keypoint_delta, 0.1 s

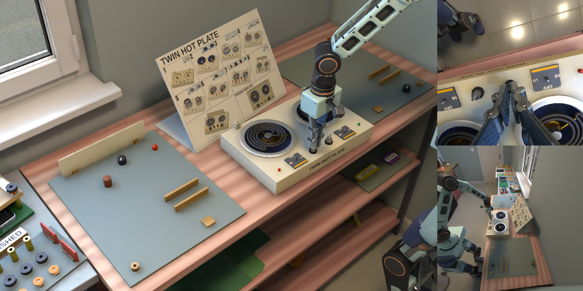R 263 985 1116, 1 100 1, -78 1 -63, 6. Base. Camera 1085, -1 67 75, 100 1 0

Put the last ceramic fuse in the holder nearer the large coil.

R500500500524499520477500481 B500500500
